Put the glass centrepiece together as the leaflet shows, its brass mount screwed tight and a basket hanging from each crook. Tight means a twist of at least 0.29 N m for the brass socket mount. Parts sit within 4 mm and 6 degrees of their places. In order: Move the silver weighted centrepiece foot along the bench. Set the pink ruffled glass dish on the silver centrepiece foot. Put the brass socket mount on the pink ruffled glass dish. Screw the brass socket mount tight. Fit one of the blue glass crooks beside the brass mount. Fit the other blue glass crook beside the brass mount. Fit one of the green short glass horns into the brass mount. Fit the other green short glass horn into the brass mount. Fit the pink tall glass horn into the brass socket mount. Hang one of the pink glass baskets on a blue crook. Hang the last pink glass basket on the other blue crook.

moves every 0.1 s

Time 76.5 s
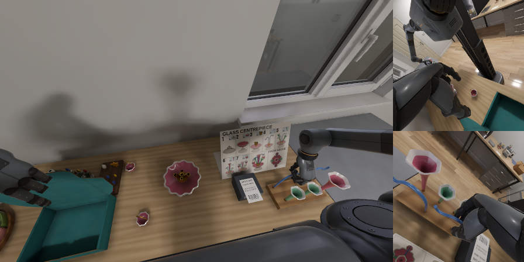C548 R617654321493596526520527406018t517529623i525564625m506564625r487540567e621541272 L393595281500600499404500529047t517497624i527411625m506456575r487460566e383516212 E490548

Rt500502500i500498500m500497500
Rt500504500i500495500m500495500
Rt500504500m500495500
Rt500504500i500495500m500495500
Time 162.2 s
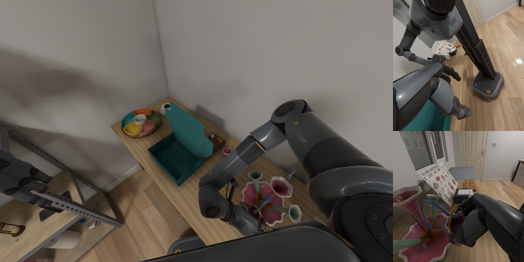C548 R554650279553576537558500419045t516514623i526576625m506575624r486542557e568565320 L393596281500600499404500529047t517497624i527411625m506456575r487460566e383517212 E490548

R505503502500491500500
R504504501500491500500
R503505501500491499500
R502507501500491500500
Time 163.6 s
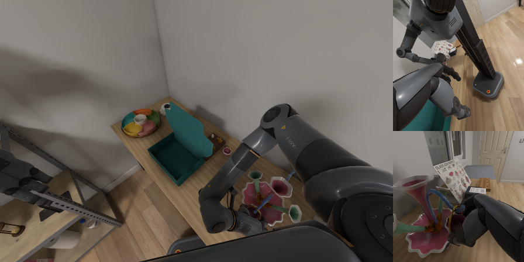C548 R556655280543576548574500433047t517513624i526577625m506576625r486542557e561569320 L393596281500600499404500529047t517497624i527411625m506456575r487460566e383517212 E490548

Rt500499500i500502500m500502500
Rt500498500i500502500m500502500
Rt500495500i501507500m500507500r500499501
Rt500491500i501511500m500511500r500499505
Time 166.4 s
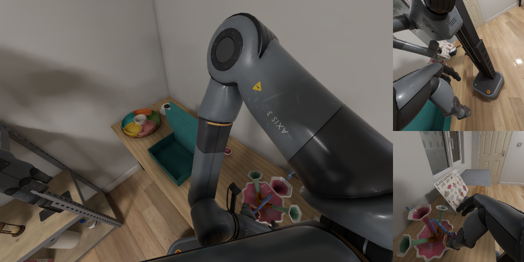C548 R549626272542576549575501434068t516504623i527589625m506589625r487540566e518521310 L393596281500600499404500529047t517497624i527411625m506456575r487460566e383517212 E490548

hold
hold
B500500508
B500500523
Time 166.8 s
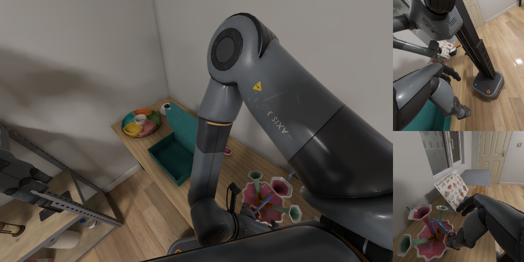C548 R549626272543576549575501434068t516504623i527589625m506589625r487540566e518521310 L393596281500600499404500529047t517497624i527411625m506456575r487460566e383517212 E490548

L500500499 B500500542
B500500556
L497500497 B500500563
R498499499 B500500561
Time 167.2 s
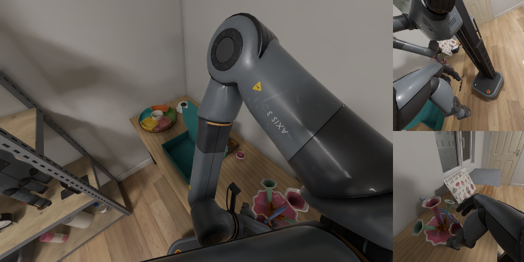C548 R549626272543576549575501434068t516504623i527589625m506589625r487540566e518521310 L393596281500600499404500529047t517497624i527411625m506456575r487460566e383516212 E490548

B500500553
B500500539
L503499502 B500500521
hold
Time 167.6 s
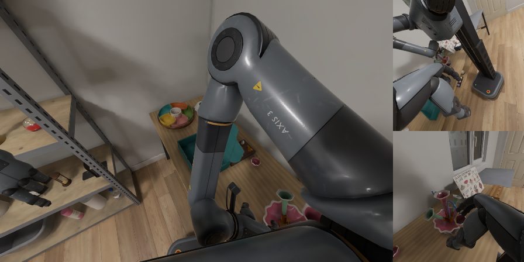C548 R549626273543576549575501434068t516504623i527589625m506589625r487540566e519521311 L393596281500600499404500529047t517497624i527411625m506456575r487460566e383516212 E490548

L502500502
R501500500
hold
R500500499
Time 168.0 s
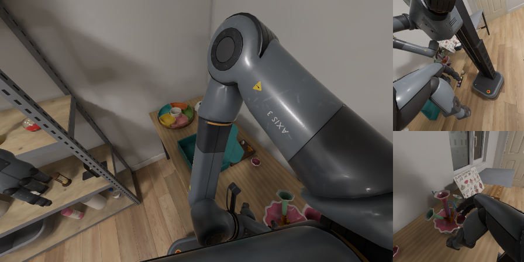C548 R549626272543576549575500434068t516504623i527589625m506589625r487540566e518521310 L393596281500600499404500529047t517497624i527411625m506456575r487460566e383517212 E490548

hold
L500500500
hold
hold
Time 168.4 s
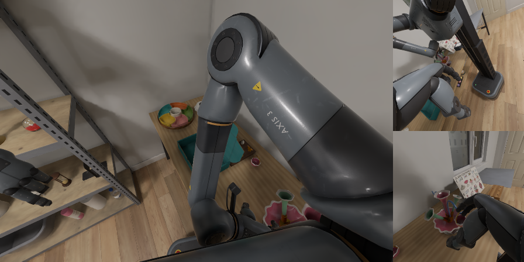C548 R549626272543576549575501434068t516504623i527589625m506589625r487540566e518521310 L393596281500600499404500529047t517497624i527411625m506456575r487460566e383517212 E490548

hold
B500500499
B500500495
B500500488
B500500481
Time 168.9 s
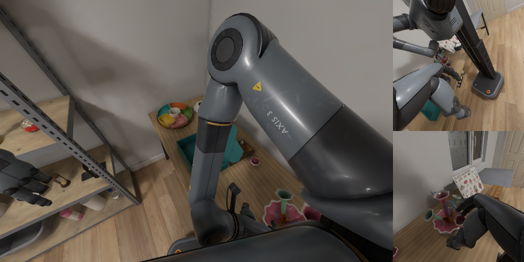C548 R549626272543576549575501434068t516504623i527589625m506589625r487540566e519521310 L393596281500600499404500529047t517497624i527411625m506456575r487460566e383517212 E490548

B500500475
B500500471
R501500500 L501500501 B500500466
B500500460
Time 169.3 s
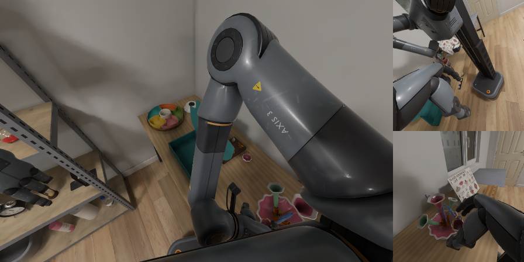C548 R549626272543576549575500434068t516504623i527589625m506589625r487540566e518521310 L393596281500600499404500529047t517497624i527411625m506456575r487460566e383517212 E490548

B500500455
B500500450
B500500446
B500500441
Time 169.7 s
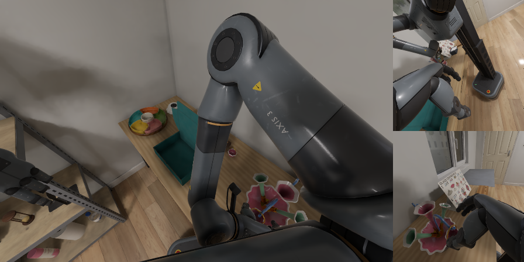C548 R549626272543576549575500434068t516504623i527589625m506589625r487540566e519521310 L393596281500600499404500529047t517497624i527411625m506456575r487460566e383517212 E490548

L501499501 B500500438
B500500434
L501500500 B500500430
R501500499 B500500427
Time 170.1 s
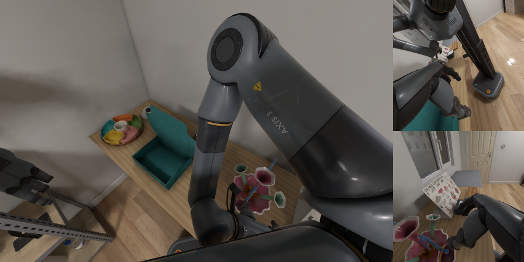C548 R549626272543576549575500434068t516504623i527589625m506589625r487540566e519521310 L393596281500600499404500529047t517497624i527411625m506456575r487460566e383517212 E490548

B500500423
B500500420
B500500418
B500500416
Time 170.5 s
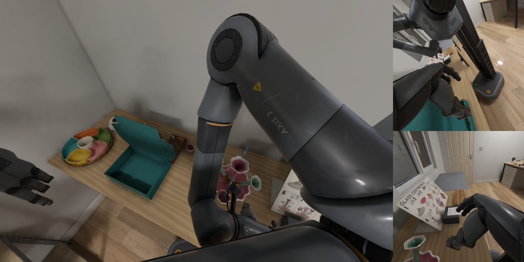C548 R550626272543576549575500434068t516504623i527589625m506589625r487540566e518521310 L393596281500600499404500529047t517497624i527411625m506456575r487460566e383517212 E490548

B500500416
B500500415
B500500413
B500500413
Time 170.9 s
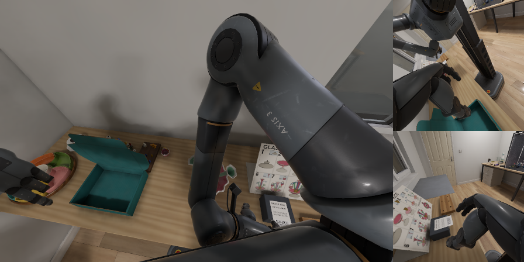C548 R550626272543576549575500434068t516504623i527589625m506589625r487540566e518521310 L393596281500600499404500529047t517497624i527411625m506456575r487460566e383517212 E490548

B500500415
B500500416
B500500417
B500500417
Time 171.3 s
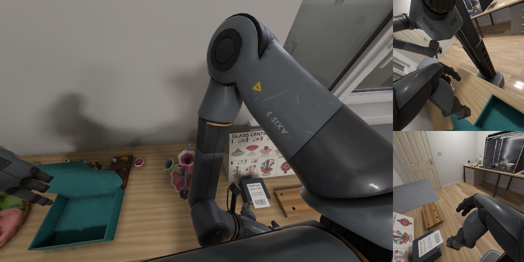C548 R549626272543576549575500434068t516504623i527589625m506589625r487540566e518521310 L393596281500600499404500529047t517497624i527411625m506456575r487460566e383517212 E490548

B500500419
B500500423
B500500426
B500500428
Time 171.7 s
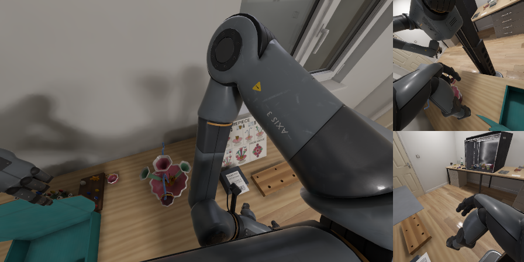C548 R549626272543576549575501434068t516504623i527589625m506589625r487540566e518521310 L393596281500600499404500529047t517497624i527411625m506456575r487460566e383517212 E490548

B500500431
R500500500 B500500436
B500500440
B500500444
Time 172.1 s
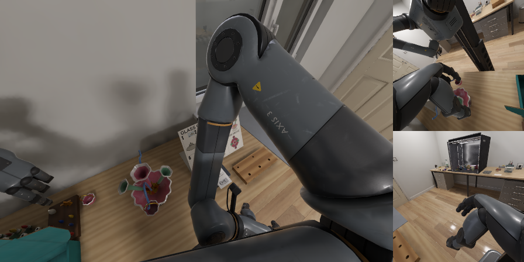C548 R549626272543576549575501434068t516504623i527589625m506589625r487540566e518521310 L393596281500600499404500529047t517497624i527411625m506456575r487460566e383517212 E490548

B500500449
B500500455
B500500459
B500500465
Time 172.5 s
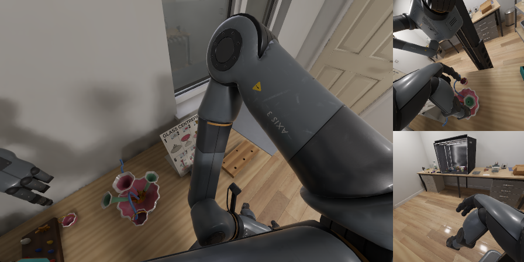C548 R549626272543576549575501434068t516504623i527589625m506589625r487540566e518521310 L393596281500600499404500529047t517497624i527411625m506456575r487460566e383517212 E490548

L499500499 B500500469
B500500475
B500500481
L500499499 B500500487
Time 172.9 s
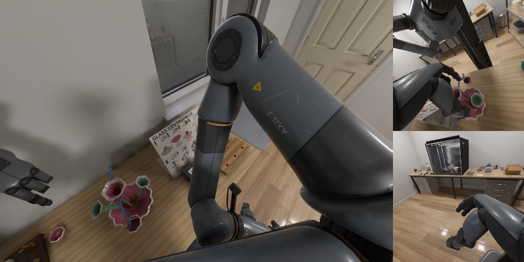C548 R549626272543576549575501434068t516504623i527589625m506589625r487540566e518521310 L393596281500600499404500529047t517497624i527411625m506456575r487460566e383517212 E490548

R499500500 B500500493
L500500499
hold
hold
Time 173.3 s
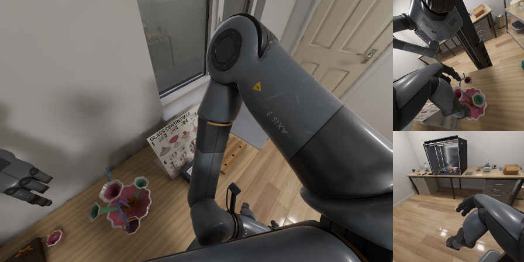C548 R549626272543576549575501434068t516504623i527589625m506589625r487540566e518521310 L393596281500600499404500529047t517497624i527411625m506456575r487460566e383517212 E490548

hold
hold
E505500
E522500
E550500
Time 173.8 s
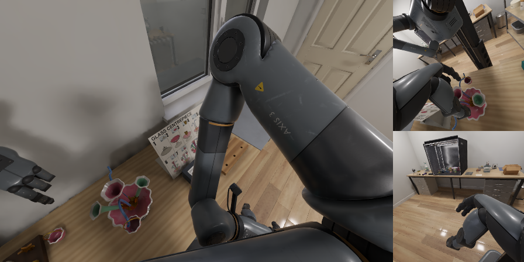C548 R550626271544576548573501432068t516504623i527589625m506589625r487540566e520521310 L394596284500600499405500532047t517497624i527411625m506456575r487460566e382517215 E491548

E582500
E612500
E635500
E649500
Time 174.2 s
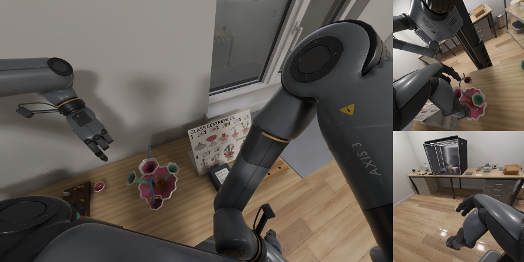C548 R562626246560576525538501408068t516504623i527589625m506589625r487540566e551521294 L426596323500600499427500568047t517497624i527411625m506456575r487460566e386517266 E516548

E651500
E644500
E626500
E598500
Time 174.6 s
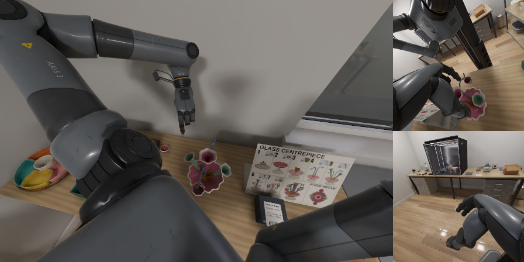C548 R559626207563576485476501403068t516504623i527589625m506589625r487540566e578521252 L494596349499600500481500598047t517497624i527411625m506456575r487460566e429517326 E552548

E564500
hold
hold
hold
